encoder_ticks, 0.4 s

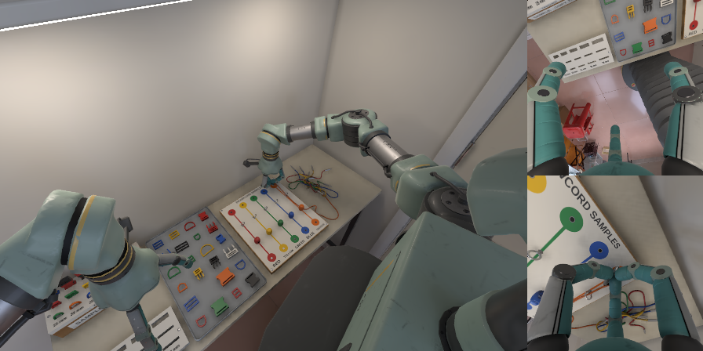R joints 78 49 -97 76 -119 85 -97, 547 -375 801, 0 0 -100, 19 -98 0, 3, tips 0 -12 132, 7 5 133, -7 5 133. L joints 111 42 -93 120 -108 112 -48, 404 171 1071, 0 0 -100, 0 -100 0, 142, tips 0 82 147, 71 -41 147, -71 -41 147. Torso joints 365. Base. Camera 159 149 1537, 43 -54 -73, -78 -62 -1
2930,2606,940,2913,697,3011,939,3,0,-12,132,7,5,133,-7,5,133,3307,2522,991,3412,820,3323,1497,142,0,82,147,71,-41,147,-71,-41,147,365,0,0,2048

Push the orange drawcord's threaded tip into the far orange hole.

2907,2546,939,2858,696,2972,888,0,0,-10,131,4,3,131,-4,2,130,3307,2522,992,3413,820,3323,1497,142,0,82,147,71,-41,147,-71,-41,147,365,0,0,2048
